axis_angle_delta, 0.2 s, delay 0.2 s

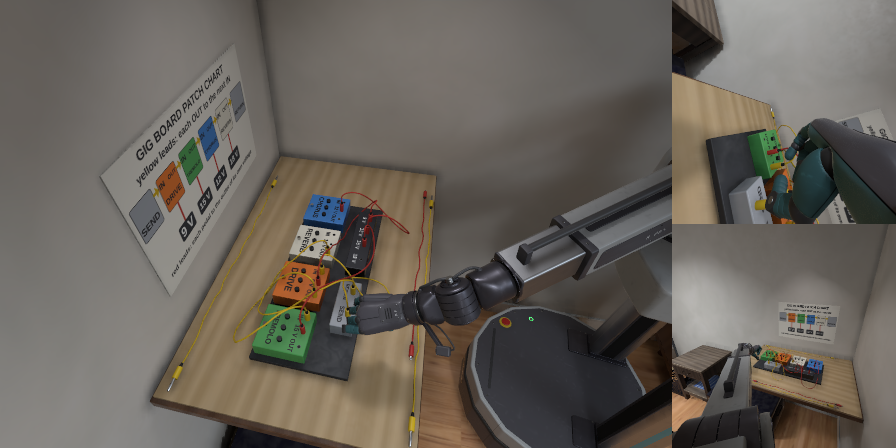R 655 413 146, 48 -26 -84, 76 60 25, 8, tips 17 28 104, 18 67 105, 6 36 87, -9 32 78, -18 32 70. Base. Camera 548 820 902, 25 -64 -72, -94 -35 -1

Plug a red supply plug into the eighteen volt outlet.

position: -3.1 -1.8 -0.3; rotation: 0.82 0.53 -0.24 10.0; gripper: 0.8; index: 0.0 0.0 0.0; middle: 0.0 0.0 0.1; ring: 0.0 -0.1 -0.1; little: 0.0 0.0 0.1
base: 0.0 0.0 0.0
